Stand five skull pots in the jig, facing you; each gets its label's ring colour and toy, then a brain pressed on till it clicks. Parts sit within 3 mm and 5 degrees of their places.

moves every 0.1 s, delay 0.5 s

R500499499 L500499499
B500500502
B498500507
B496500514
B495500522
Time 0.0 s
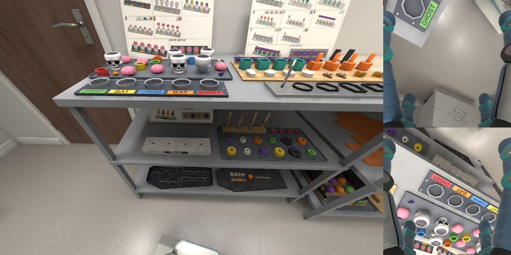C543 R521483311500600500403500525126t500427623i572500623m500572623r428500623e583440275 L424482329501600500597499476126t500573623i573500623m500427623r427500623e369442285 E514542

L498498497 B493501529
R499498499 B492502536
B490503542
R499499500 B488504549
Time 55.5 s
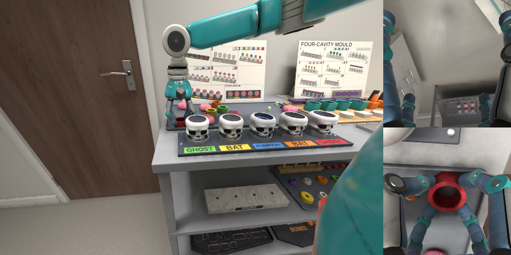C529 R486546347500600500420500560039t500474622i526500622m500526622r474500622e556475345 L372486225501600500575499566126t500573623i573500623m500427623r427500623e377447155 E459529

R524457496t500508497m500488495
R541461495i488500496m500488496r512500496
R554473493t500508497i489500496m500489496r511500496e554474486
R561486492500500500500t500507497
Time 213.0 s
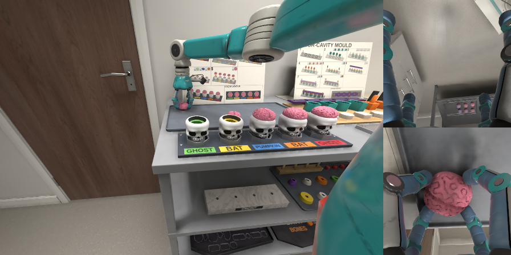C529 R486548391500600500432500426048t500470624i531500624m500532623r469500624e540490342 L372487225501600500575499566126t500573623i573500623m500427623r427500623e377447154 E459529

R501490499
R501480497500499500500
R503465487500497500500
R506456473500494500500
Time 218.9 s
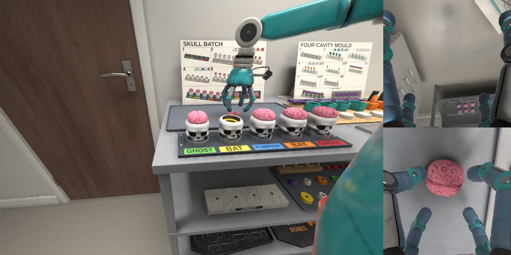C529 R536540362500600500428500430062t500463623i537500623m500537623r463500623e599472330 L372487225501600500575499566126t500573623i573500623m500427623r427500623e377447154 E459529

R501504500t500512500i488500500m500488500r511500500
Rt500512500m500488500r511500500
Rt500512500i488500500m500488500r511500500
Rt500502499i497500499m500495498r503500499
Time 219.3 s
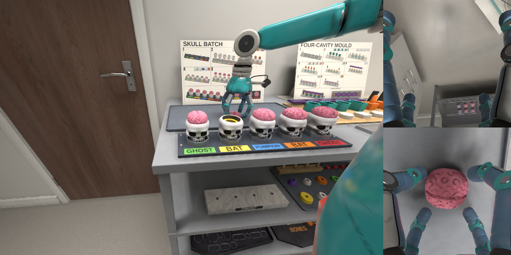C529 R536547363500600500423500436062t500463623i537500623m500537623r463500623e599475330 L372487225501600500575499566126t500573623i573500623m500427623r427500623e377447154 E459529

Rt500508497i489500496m500487495r511500496
Rt500513494i482500492m500480491r519500492
Rt500515494i480500492m500479491r520500492
R500497499
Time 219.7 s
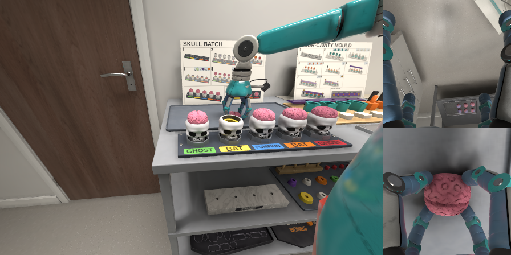C529 R537548363500600500422500438048t500470624i530500624m500531624r469500623e599477331 L372487225501600500575499566126t500573623i573500623m500427623r427500623e377447154 E459529

R500490499m500480492
R499480497
R495466487501497500500e503479498 Le500500500
R490456474501493500500
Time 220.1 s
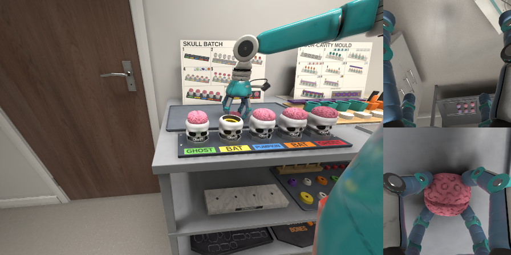C529 R537549363500600500422500438046t500471623i529500623m500530623r470500623e599477331 L372487225501600500575499566126t500573623i573500623m500427623r427500623e377447154 E459529

R484462458500489500500
R479475446499486500500
R478488443499486500500
R479496447500487500500
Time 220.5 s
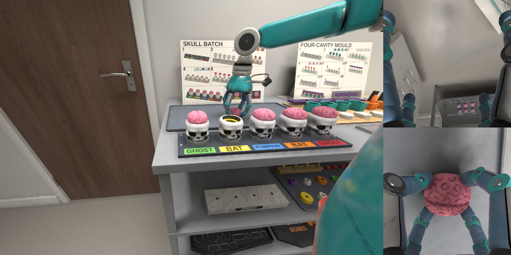C529 R535540361500600500423500436046t500471623i529500623m500530623r470500623e599472330 L372487225501600500575499566126t500573623i573500623m500427623r427500623e377447154 E459529

R485498461500490500500
R491499476500493500500
R496499489
hold
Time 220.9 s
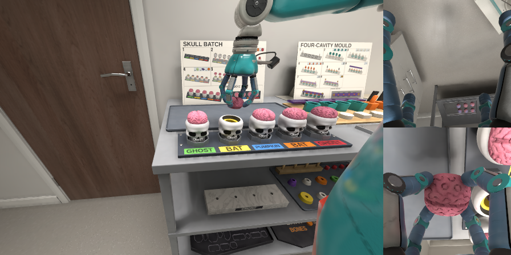C529 R528529343500600500434500425046t500471623i529500623m500530623r470500623e599467330 L372487225501600500575499566126t500573623i573500623m500427623r427500623e377447155 E459529

hold
hold
R500503499
R500507498
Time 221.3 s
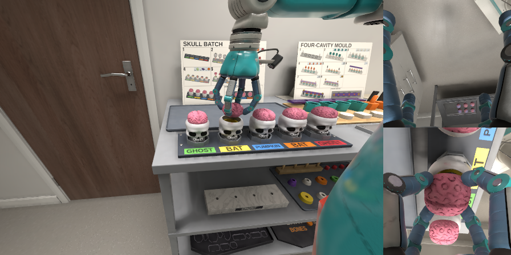C529 R522529328500600501445501417046t500471623i529500623m500530623r470500623e594472333 L372487225501600500575499566126t500573623i573500623m500427623r427500623e377447155 E459529

R500508499
R500508499
R501508499
R501507500
R501507500
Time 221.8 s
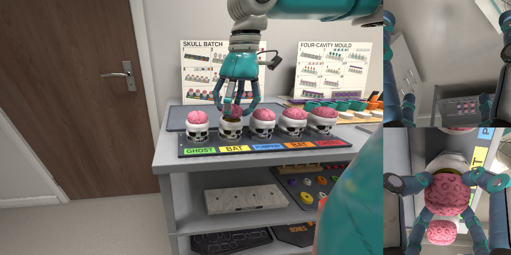C529 R522530328500600500445500417046t500471623i529500623m500530623r470500623e594473334 L372487225501600500575499566126t500573623i573500623m500427623r427500623e377447155 E459529

R501509500
R501510500
R501510500
hold
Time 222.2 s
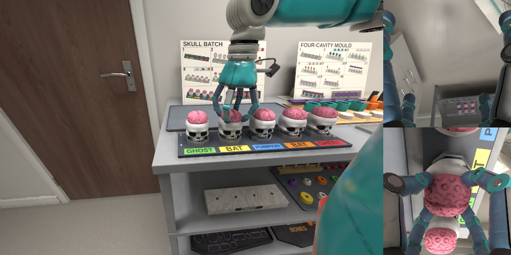C529 R522534328500600501445500417046t500471623i529500623m500530623r470500623e594475334 L372487225501600500575499566126t500573623i573500623m500427623r427500623e377447155 E459529

hold
R501506500
R501504500t500510497i486500496m500485496r514500496
R501502500t500503499i495500499m500495499r505500499
R501501499t500499500i501500500m500501500r499500500
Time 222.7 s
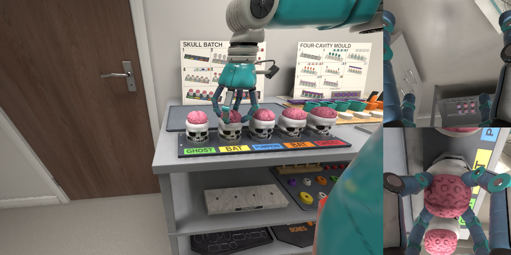C529 R522534328500600501445501417046t500471623i529500622m500530622r470500622e594476334 L372487225501600501575499566126t500573623i573500623m500427623r427500623e377447155 E459529

R501500500t500498500i502500500m500502500r498500500
R501497500t500497500i503500500m500503500r497500500
R500491499t500496500i504500500m500503500r497500500
R500482499t500495500i504500500m500504500r496500500
R501469501t500488500i512500500m500512500r488500500
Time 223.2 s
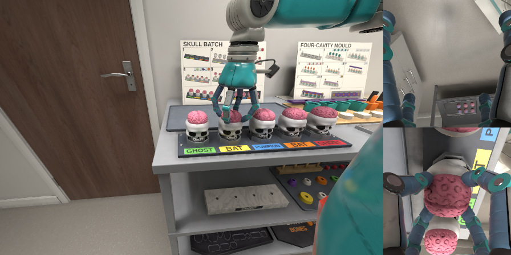C529 R522534328500600501445500417047t500470623i530500622m500531622r469500622e594475334 L372487225501600500575499566126t500573623i573500623m500427623r427500623e377447155 E459529

R501457503t500481501i519500501m500520501r480500501
R500449506t500481501i520500501m500519501r480500501
R499445510t500487500m500513500
R499446512
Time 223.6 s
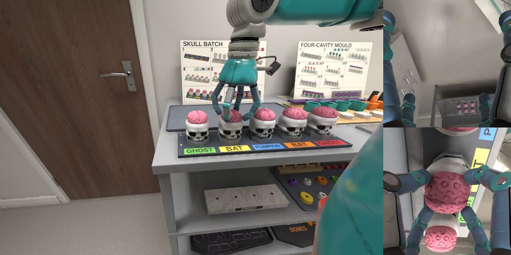C529 R522532327500600500445500417054t500467623i533500622m500534622r466500622e594475334 L372487225501600500575499566126t500573623i573500623m500427623r427500623e377447154 E459529

R499452513
R499466510i502500500
R500479506m500501500
R500489502
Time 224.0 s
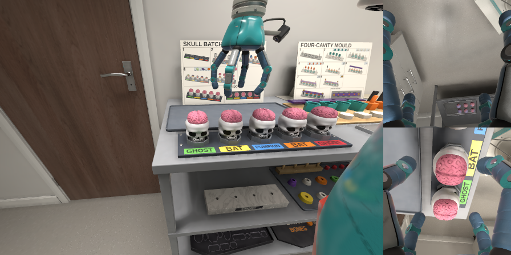C529 R522513330500600501445500417092t500447624i552500624m500552624r447500624e594467333 L372487225501600500575499566126t500573623i573500623m500427623r427500623e377447155 E459529

hold
hold
hold
hold
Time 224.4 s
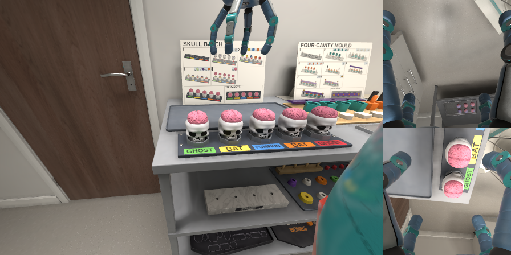C529 R521495334500600500445500417099t500444623i556500624m500556623r444500624e591461334 L372487225501600500575499566126t500573623i573500623m500427623r427500623e377447154 E459529

hold
R501499500
hold
hold
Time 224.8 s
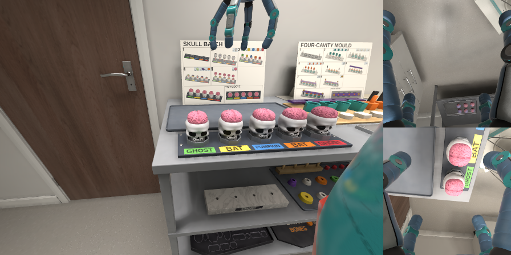C529 R521494335500600500445500417100t500444623i557500624m500556623r443500624e590461335 L372487225501600500575499566126t500573623i573500623m500427623r427500623e377447154 E459529

hold
hold
hold
hold
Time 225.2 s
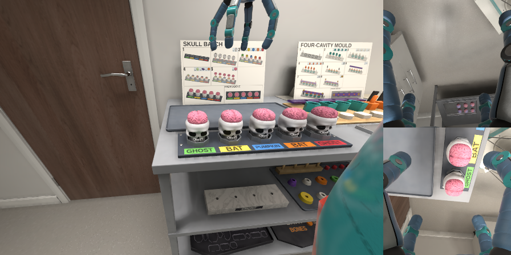C529 R521494335500600500445500417100t500444623i557500624m500556623r443500624e590461334 L372487225501600500575499566126t500573623i573500623m500427623r427500623e377447154 E459529

hold
hold
hold
hold
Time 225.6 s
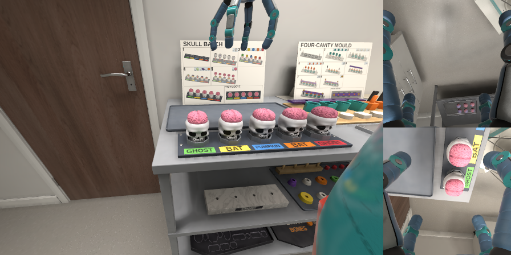C529 R521494335500600500445500417100t500444623i557500624m500556623r443500624e590461334 L372487225501600500575499566126t500573623i573500623m500427623r427500623e377447154 E459529

done
